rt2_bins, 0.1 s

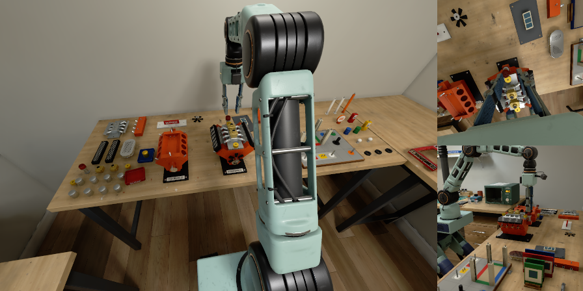R 596 -24 1000, -1 -1 -100, 0 -100 1, 36. Base. Camera 0 124 1391, 70 -11 -71, -15 -99 0

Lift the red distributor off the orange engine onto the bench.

0 128 129 126 128 128 128 188 128 128 128
